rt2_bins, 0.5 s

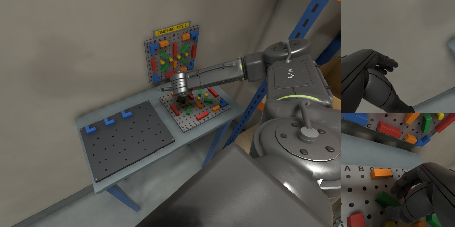R 479 -404 922, 1 -1 -100, 59 -81 1, 21, tips 13 22 104, 20 55 106, 6 55 106, -9 36 47, -18 35 43. L 460 220 1209, 0 0 -100, -100 0 0, 81, tips 13 10 103, 18 -89 104, 3 -90 105, -11 -90 102, -24 -88 86. Base. Head -38 53. Camera 111 -47 1479, 47 -37 -80, -62 -78 0

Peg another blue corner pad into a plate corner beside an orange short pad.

0 137 151 142 128 128 181 160 128 128 128 128 128 127 128 129 128 128 127 132 128 126 131 128 128 128 128 128 128 0 128 128 128 128 128 128 128 128 128 128 128 128 128 128 128 128 128 128 128 128
